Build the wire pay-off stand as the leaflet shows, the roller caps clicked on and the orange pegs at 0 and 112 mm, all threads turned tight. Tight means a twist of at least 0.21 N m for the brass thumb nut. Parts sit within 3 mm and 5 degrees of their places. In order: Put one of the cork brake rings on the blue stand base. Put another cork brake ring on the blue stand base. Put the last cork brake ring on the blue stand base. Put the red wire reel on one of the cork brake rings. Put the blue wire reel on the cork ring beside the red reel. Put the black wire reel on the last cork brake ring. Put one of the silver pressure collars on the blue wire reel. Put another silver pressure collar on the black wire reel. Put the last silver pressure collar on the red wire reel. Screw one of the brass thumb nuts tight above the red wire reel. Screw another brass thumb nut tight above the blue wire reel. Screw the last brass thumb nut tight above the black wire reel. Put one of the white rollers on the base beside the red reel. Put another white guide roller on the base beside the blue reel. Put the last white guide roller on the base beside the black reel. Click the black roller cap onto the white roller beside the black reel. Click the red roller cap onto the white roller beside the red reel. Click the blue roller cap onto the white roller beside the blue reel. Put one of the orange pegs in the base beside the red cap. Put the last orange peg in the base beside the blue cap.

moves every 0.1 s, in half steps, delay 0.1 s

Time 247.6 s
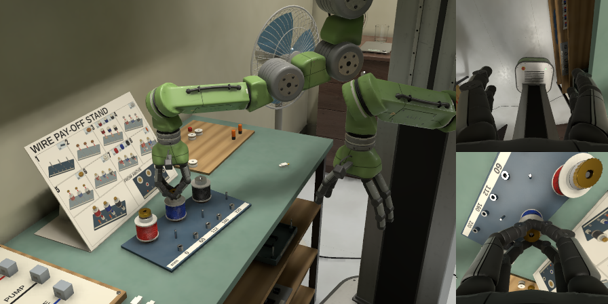C526 R465664525500600500401500512000t520497645i518504645m482506646r482494646e537597553 L569644472500600500426500567126t518574647i518426647m482426647r482574647e640596498

R506496500500608500500
R506496500500608500500
R504496499500608500500
R504496499500610500500
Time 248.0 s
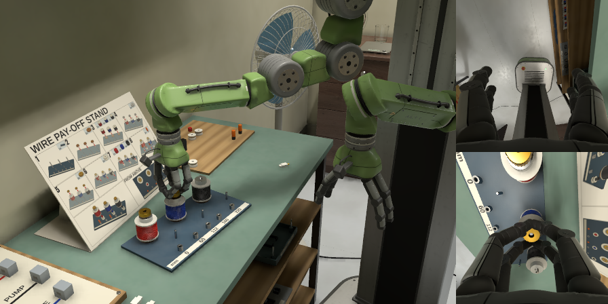C526 R465664525500600500440500580000t520497645i518504645m482506646r482494646e537593552 L569644472500600500426500567126t518574647i518426647m482426647r482574647e640596498

R505496497500610500500e498488499
R505496497500600500500
R505496497499564502500
hold
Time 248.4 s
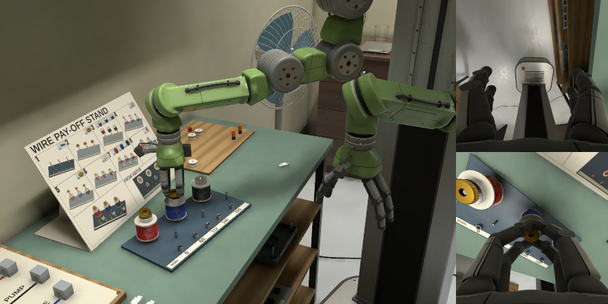C526 R465664525501600500504500600000t520497645i518504645m482506646r482494646e536591552 L569644472500600500426500567126t518574647i518426647m482426647r482574647e640595498

hold
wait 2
Rt499504498i500490495m500487494r500513494
Rt499494500i500502499m500500498r500500498
R503496497500498500500t499482502i500517501m500514501r500486501
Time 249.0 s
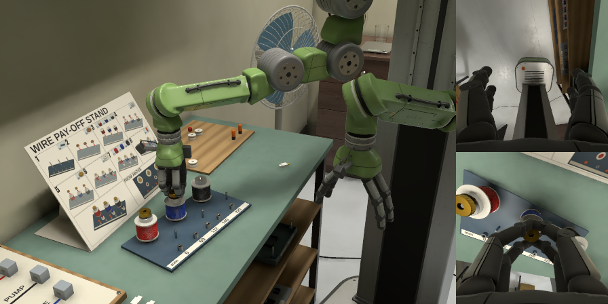C526 R465664525500600500515500599000t520496645i518504645m482506646r482494646e537591552 L569644472500600500426500567126t518574647i518426647m482426647r482574647e640596498

R503496497500490500500t499479502i500521501m500519501r500481501
R504496499500456500500t499480501i500522501m500520501r500480501
R504498501500420500500t499492500m500512500r500488500
R502498501500402500500i500504500m500504500r500496500
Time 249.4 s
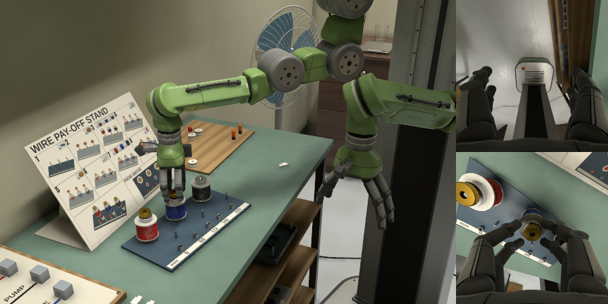C526 R465663525500600500484500599037t518473646i518526646m482526646r482474646e537592552 L569644472500600500426500567126t518574647i518426647m482426647r482574647e640596498

R502498501500398500500t500501500
R502498501500398500500t500501500m500499500r500501500
R502500501500398500500e502522501 Le498498499
R502498501500398500500t500501500i500499500
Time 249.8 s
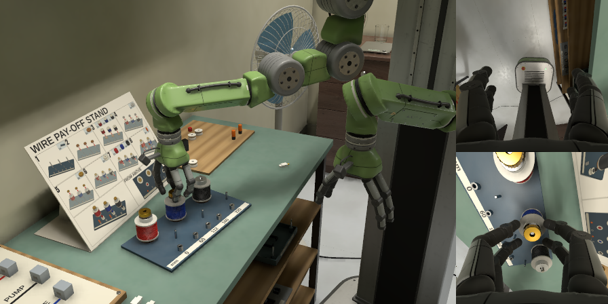C526 R465664525500600501426500567037t518474646i518526646m482526646r482474646e537594552 L569644472500600500426500567126t518574647i518426647m482426647r482574647e640596498

R502498501500398500500
R502498501498398499500
R504498501498398499500
R502498501500398500500
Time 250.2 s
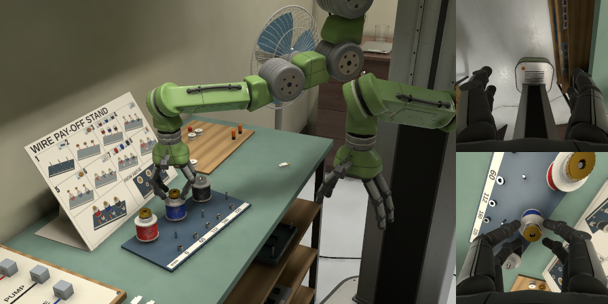C526 R465663525500600500401500487035t518475646i518526646m482526646r482474646e537598553 L569644472500600500426500567126t518574647i518426647m482426647r482574647e640595498

R502500501500398500500
R503498499500398500500
R504498499500398500500
R502498501500398500500
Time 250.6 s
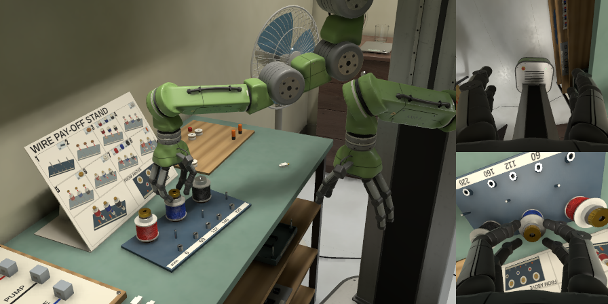C526 R465663525500600500430500428035t518475646i518526646m482526646r482474646e537600553 L569644472500600500426500567126t518574647i518426647m482426647r482574647e640595498

R502498501500398500500
R506498502500398500500e502520501 Le496500499
R508496501499398502500
R509498503500398500500
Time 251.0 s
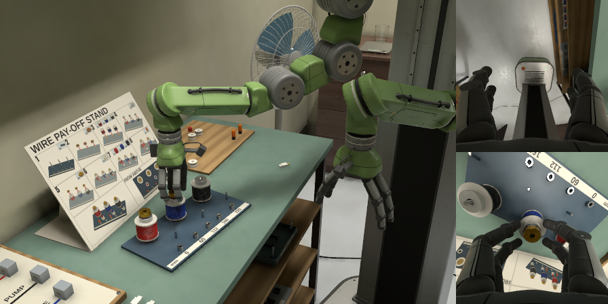C526 R465663525500600500500500400035t518475646i518526646m482526646r482474646e537603553 L569644472500600500426500567126t518574647i518426647m482426647r482574647e640595498

R510498508500396500500
R507498511500396500500
R504498512500398500500
R500498513500398500500
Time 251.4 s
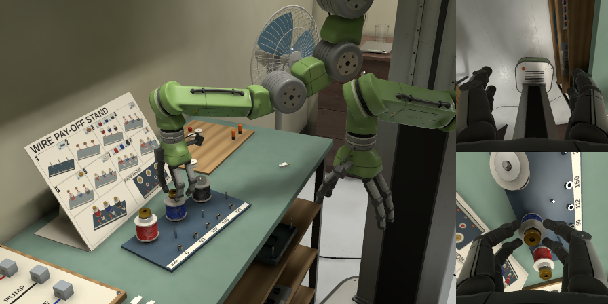C526 R467663527500600500576500435035t518475646i518526646m482526646r482474646e539607554 L569644472500600500426500567126t518574647i518426647m482426647r482574647e640595498

R496498513500398500500
R492498512500398500500
R491498508500404500500
R495498503499440502500
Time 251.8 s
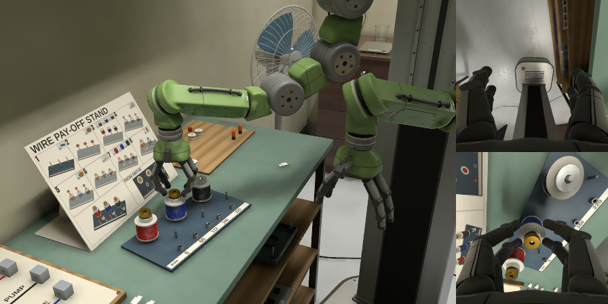C526 R465663529501600500600499504035t518475646i518526646m482526646r482474646e537608554 L569644472500600500426500567126t518574647i518426647m482426647r482574647e640595498

hold
hold
R504498501500500500500
hold
R502498501
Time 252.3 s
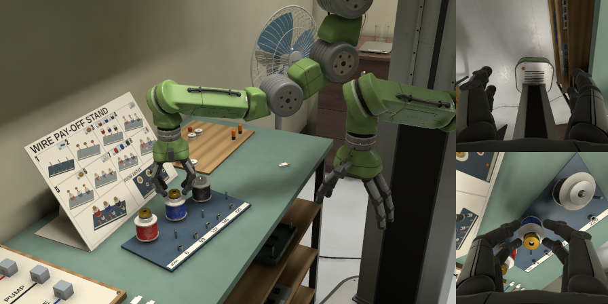C526 R465664530500600499599500514035t518475646i518526646m482526646r482474646e537609554 L569644472500600500426500567126t518574647i518426647m482426647r482574647e640595498

Rm500490500r500510500
Rm500483495r500517495
Rm500483494r500517494
Rm500483493r500506500
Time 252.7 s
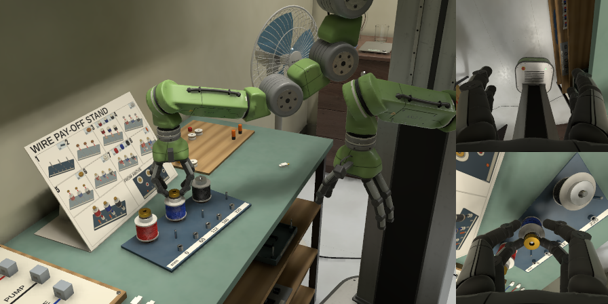C526 R464664529501600500599500514035t518475646i518526646m482519646r482480646e537609554 L569644472500600500426500567126t518574647i518426647m482426647r482574647e640595498

Rm500483493r500517493
hold
hold
hold
hold
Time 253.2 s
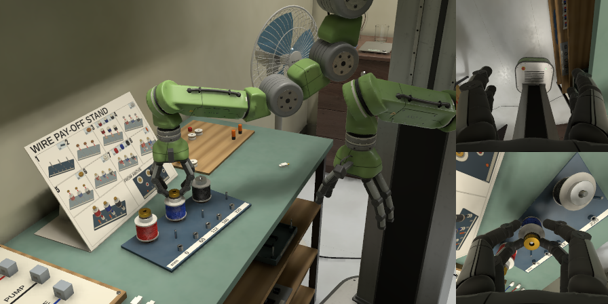C526 R464664530501600500599500514035t518475646i518526646m482519645r482480646e537609554 L569644472500600500426500567126t518574647i518426647m482426647r482574647e640595498

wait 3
R502494501
hold
hold
R508494501500530500500
R513494500500560500500
R513496498500572500500
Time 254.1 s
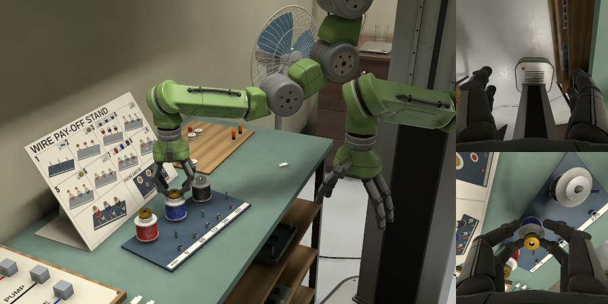C526 R465664530501600500600499499035t518475646i518526646m482519645r482480646e537609554 L569644472500600500426500567126t518574647i518426647m482426647r482574647e640595498

R513494498500572500500
R514494496500572500500
R512496496500572500500
R512496496500572500500e507498498
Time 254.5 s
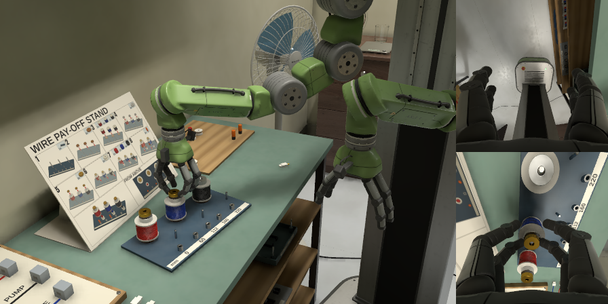C526 R468664529500600500581500442035t518475646i518526646m482519645r482480645e540607555 L569644472500600500426500567126t518574647i518426647m482426647r482574647e640595498

R511494493500572500500e505500497
R509496492500572500500
R507496492499572502500
R508496490499572502500
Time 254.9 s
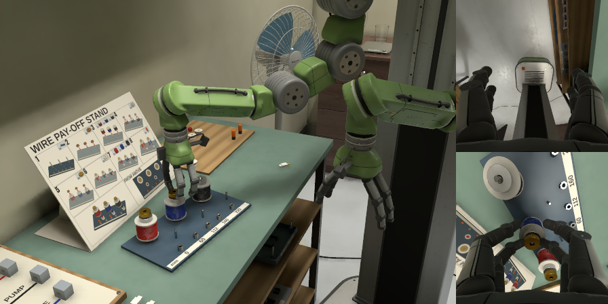C526 R469664527500600500546500411035t518475646i518526646m482519645r482480645e541607554 L569644472500600500426500567126t518574647i518426647m482426647r482574647e640595498

R506496489500572500500
R503496491500572500500
R501496490500572500500
R499496491499574502500
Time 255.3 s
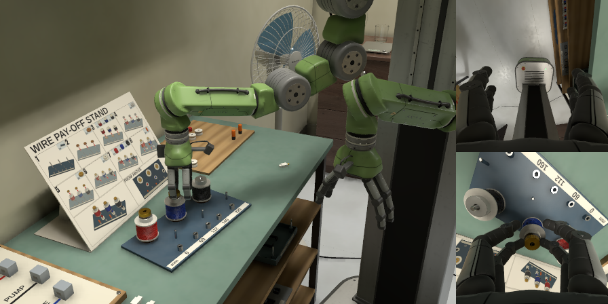C526 R470663525500600500494500400035t518475646i518526646m482520645r482481645e541605554 L569644472500600500426500567126t518574647i518426647m482426647r482574647e640595498

R499498491500574500500
R499498491500572500500
R496498492500572500500
R496498494499572502500
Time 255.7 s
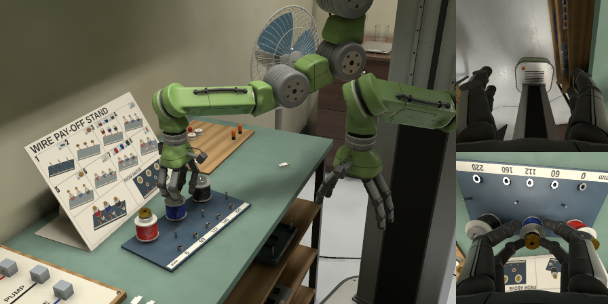C526 R469663522500600500444500417035t518475646i518526646m482520645r482481645e540602552 L569644472500600500426500567126t518574647i518426647m482426647r482574647e640595498

R496498494499574502500
R496498494500574500500
R495498496500568500500
R496498499500542500500
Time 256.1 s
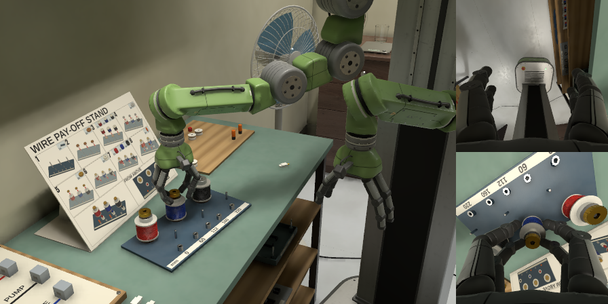C526 R467663521500600500409500458035t518475646i518526646m482520645r482481645e538599551 L569644472500600500426500567126t518574647i518426647m482426647r482574647e640595498

hold
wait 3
R504500501
hold
R504500501
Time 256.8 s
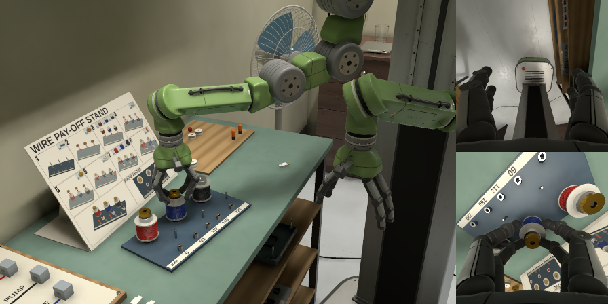C526 R466663521500600500405500469035t518475646i518526646m482520645r482481645e538598551 L569644472500600500426500567126t518574647i518426647m482426647r482574647e640595498

R504500501500502500500
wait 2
R504498501m500491497r500508497
R504494501m500499500r500500501
R503478503500500500500t500499500i500501500m500501500r500499500
R501462509500496500500t500498500i500502500m500501500r500498500
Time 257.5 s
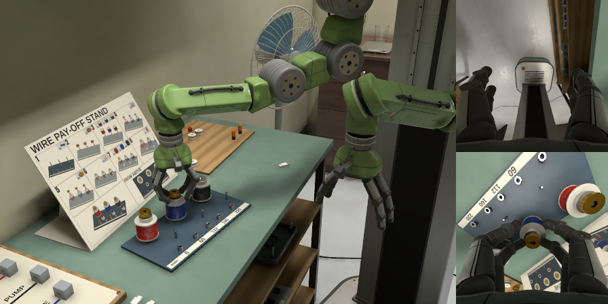C526 R467663521500600501405500470035t518475646i518526646m482522646r482481645e538597551 L569644472500600500426500567126t518574647i518426647m482426647r482574647e640595498

R501462530499488502500t500497500i500503500m500501500r500497500e504496512
R499472554500480500500t500497500i500503500m500506500r500493501e508504522
R499488578500472500500m500507500r500492501e507510530
R495498595500468500500m500506500e507512534
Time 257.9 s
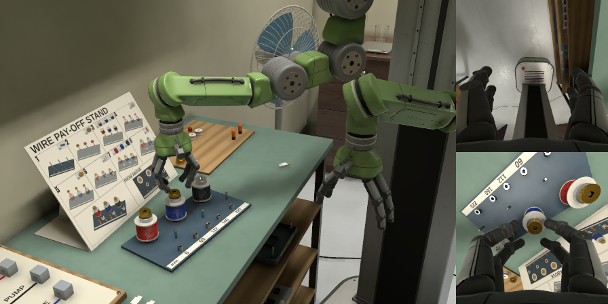C526 R466657527500600500408500462041t518472646i518528646m482523646r482478645e539597554 L569644472500600500426500567126t518574647i518426647m482426647r482574647e640596498

R495504604501466498500m500503501r500496501e507516536 Le498500499
R495502604500464500500
R497504602500464500500
R497502602502466501500r500499500
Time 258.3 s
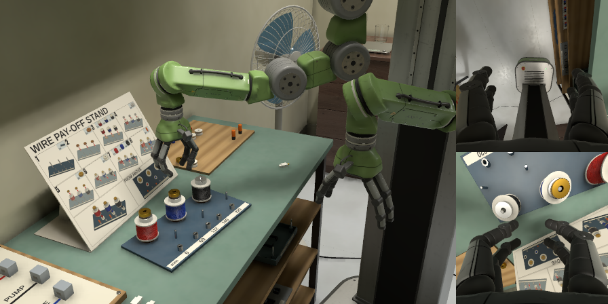C526 R465657549500600499420499439042t518471646i518529646m482529646r482471646e541600562 L569644472500600500426500567126t518574647i518426647m482426647r482574647e640596498

R496500604502466501500
R496502604502464501500
R496502604502464501500
R496502604502464501500
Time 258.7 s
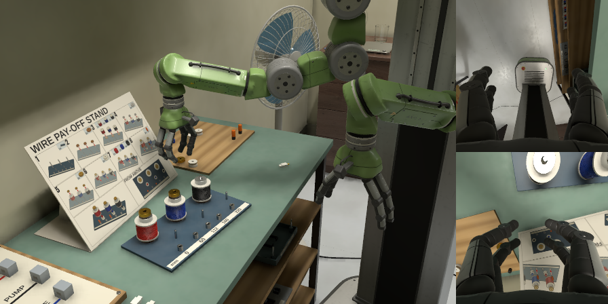C526 R463658571500600499439499421042t518471646i518529646m482529647r482471646e540602569 L569644472500600500426500567126t518574647i518426647m482426647r482574647e640596498

R495502602502464501500
R496504600502466501500
R498518592502466501500
R498534580502468501500
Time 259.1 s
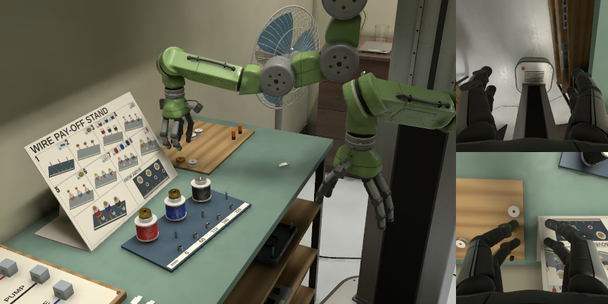C526 R462659596500600499465499406043t518471646i518529646m482529647r482470646e536603579 L569644472500600500426500567126t518574647i518426647m482426647r482574647e640596498

R499550552502478501500
R501560528502490501500
R503552509501496503500
R502534501
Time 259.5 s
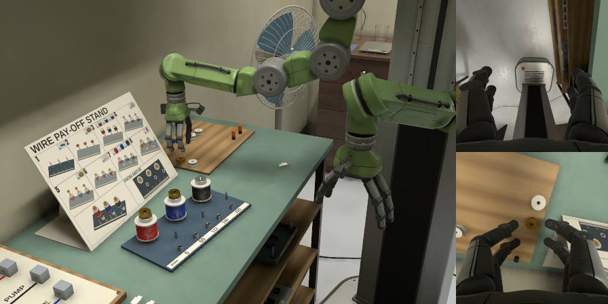C526 R461671607501600499479499402043t518471646i518529646m482529647r482470646e534607583 L569644472500600500426500567126t518574647i518426647m482426647r482574647e640596498

R503516497
hold
hold
hold
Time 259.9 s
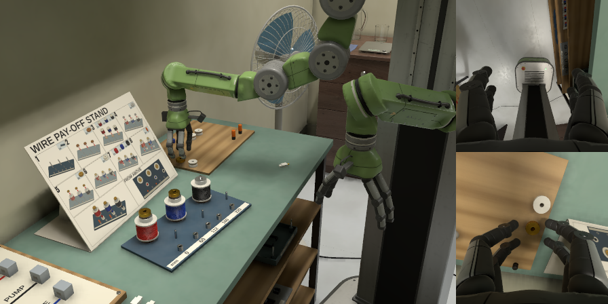C526 R461674606500600500479500402043t518471646i518529646m482529647r482470646e535608582 L569644472500600500426500567126t518574647i518426647m482426647r482574647e640596498

hold
hold
R498514499t500502500i500498500m500497500r500502500
R496530499t500505500i500496500m500495500r500505500
R498532499501500498500m500495500
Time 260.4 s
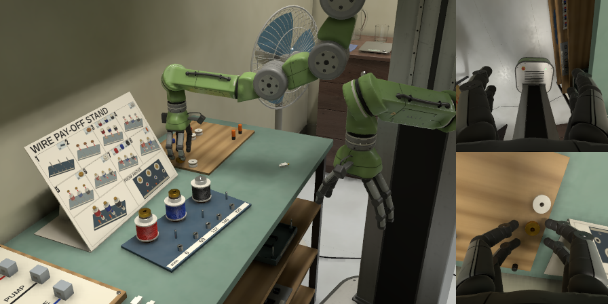C526 R461678606500600500479500402039t518473646i518528646m482527647r482472646e534608582 L569644472500600500426500567126t518574647i518426647m482426647r482574647e640596498

R500522500t500505500i500496500m500495500r500505500
R502510501t500504500i500496500m500495500r500505500
R504500501t500504500i500496500
Ri500496500r500503500
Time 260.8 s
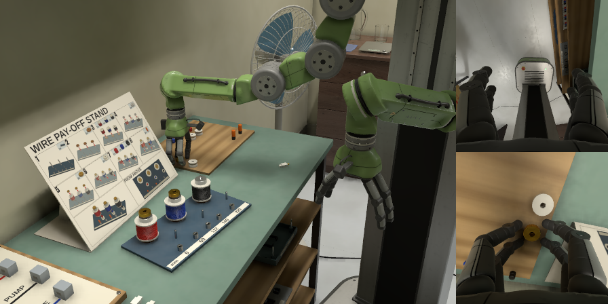C526 R460681606501600500479500402030t518478646i518524646m482522647r482477646e533608583 L569644472500600500426500567126t518574647i518426647m482426647r482574647e640596498

Rt500503499i500496499m500495499r500504499
Rt500506498i500491498m500490497r500509497
Rt500508497i500489496m500487495r500512496
Rt500499501i500501501m500500501r500499501
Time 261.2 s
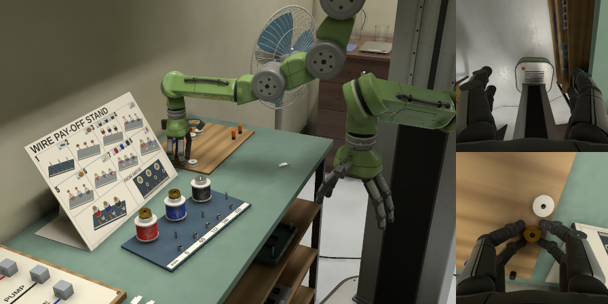C526 R461681606501600500479500402014t518485645i518515644m482512644r482486644e533609582 L569644472500600500426500567126t518574647i518426647m482426647r482574647e640596498

Rt500500502i500500502m500501502r500499502
Rt500500502m500501503r500499503
Rt500503501i500498501m500498501
Rt500504500i500496500m500496500r500504500
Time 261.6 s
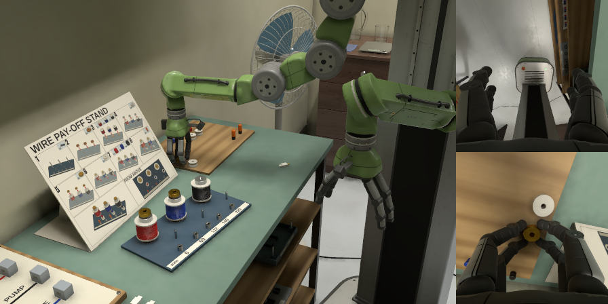C526 R461681606501600500479500402015t518485646i518516646m482513646r482485646e533609582 L569644472500600500426500567126t518574647i518426647m482426647r482574647e640596498

Rt500505500i500496500m500495500r500505500
Rt500505500i500496500r500505500
Rt500505500i500496500m500495500r500505500
Rt500505500i500496500m500495500r500505500
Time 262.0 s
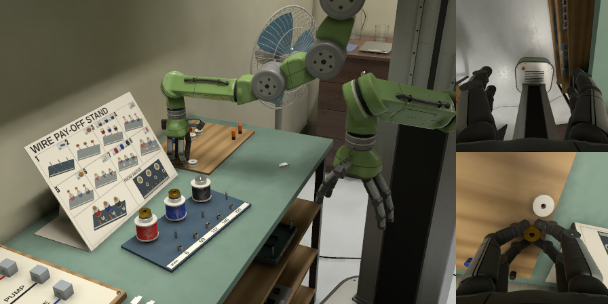C526 R461681606501600500479500402007t518489647i518512646m482510647r482490647e533609582 L569644472500600500426500567126t518574647i518426647m482426647r482574647e640596498

Rt500506500i500501500m500495500r500500499
Rt500504498i500496498m500495498r500504498
Rt500506496i500491496m500490495r500509495
Rt500509495i500485494m500486493r500514494
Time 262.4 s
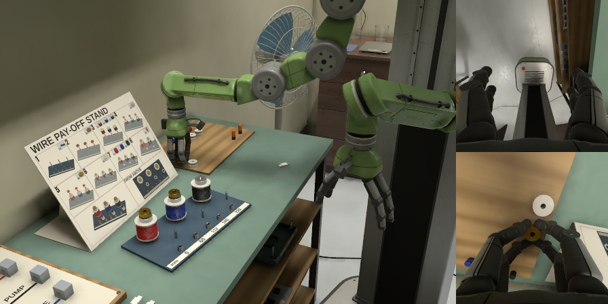C526 R461681606500600500479500402004t519492647i518512647m482508647r482491646e533609582 L569644472500600500426500567126t518574647i518426647m482426647r482574647e640596498

Rm500487493
R502494501r500512495
R503478499
R504462495499498502500
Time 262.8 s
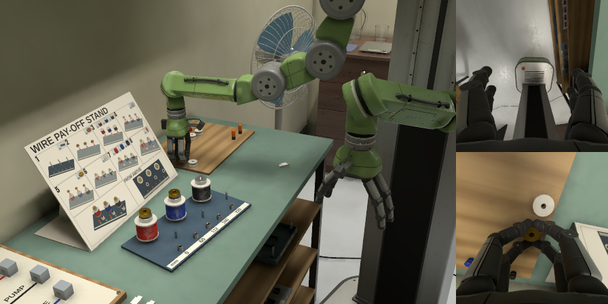C526 R461680606501600500479500402000t520494646i518509646m482505646r482493645e533609582 L569644472500600500426500567126t518574647i518426647m482426647r482574647e640596498

R508452482500486500500
R516452465500472500500
R519462449500464500500
R522474440500462500500
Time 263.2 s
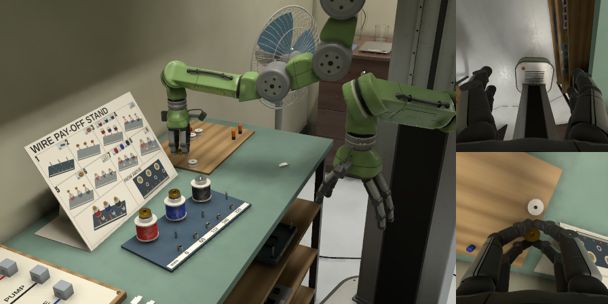C526 R462671601499600500492500400000t520494646i518509646m482505646r482493645e536608580 L569644472500600500426500567126t518574647i518426647m482426647r482574647e640596498

R524480436501462498500
R524480436499462497500
R524480436498462499500
R524480436498462499500e524508479
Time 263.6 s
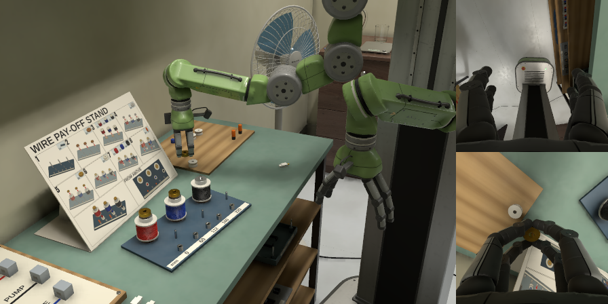C526 R467666588500600501521501402000t520494646i518509646m482505646r482493645e542609575 L569644472500600500426500567126t518574647i518426647m482426647r482574647e640596498

R526480437498462499500e522508480
R526480437499462497500e519504481
R524480434499462497500
R524482436500462500500
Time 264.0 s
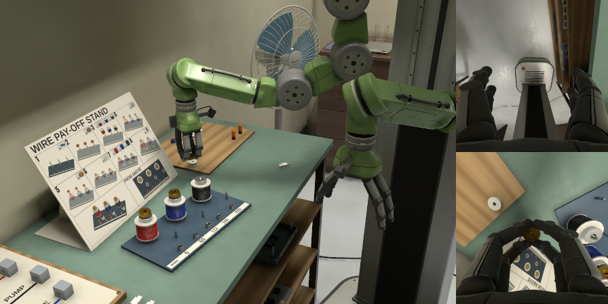C526 R472662574500600501547501412000t520494646i518509646m482505646r482493645e548611570 L569644472500600500426500567126t518574647i518426647m482426647r482574647e640596498

R524480436500462500500
R524480436498462499500
R524480436498462499500
R525480439498464499500
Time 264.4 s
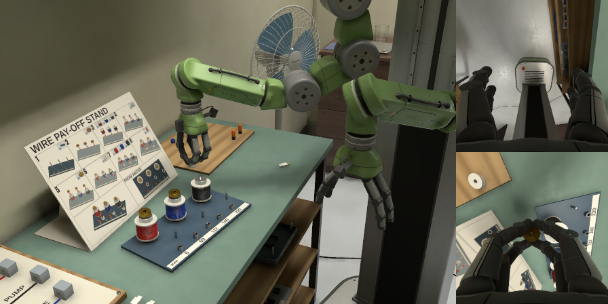C526 R477658558499600501573501431000t520494646i518509646m482505646r482493645e553611565 L569644472500600500426500567126t518574647i518426647m482426647r482574647e640596498

R524484443499466497500
R519490449501470498500
R513504467500480500500
R507516485498490499500
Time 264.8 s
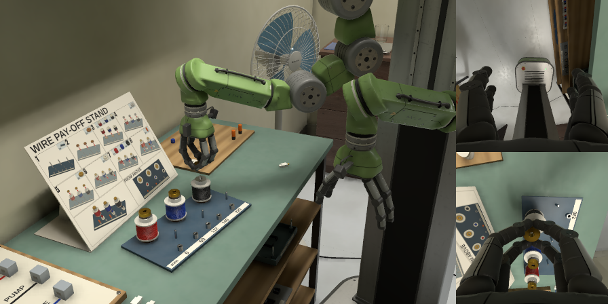C526 R481656548500600501586501448000t520494646i518509646m482505646r482493645e555610563 L569644472500600500426500567126t518574647i518426647m482426647r482574647e640596498

R504514495
hold
hold
hold
hold
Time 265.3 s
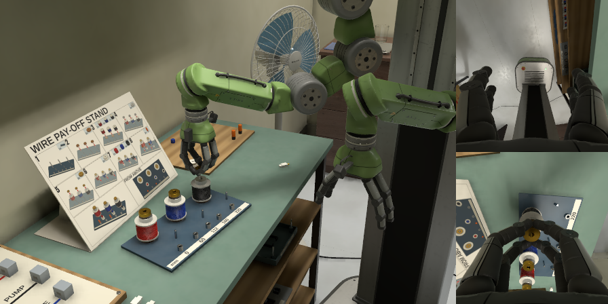C526 R481659547500600500586500450000t520494646i518509646m482505646r482493645e555611563 L569644472500600500426500567126t518574647i518426647m482426647r482574647e640596498

hold
hold
R502506501
R502514501
R502514501
